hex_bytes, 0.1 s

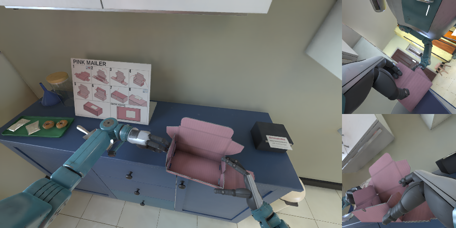R 181 512 218, -90 11 42, 36 -38 85, 96, tips 15 -9 124, 21 103 125, 4 103 125. L -34 478 299, 79 61 -11, -54 77 34, 42, tips 15 -18 124, 21 -75 126, 4 -76 125. Base. Head 10 44. Camera 1361, 0 69 72, 100 0 0

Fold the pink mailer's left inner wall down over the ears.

7E17E680A7B07ED8320008008008008008008008008008008028078098008008008ED800800800800800800800800800800800800800800
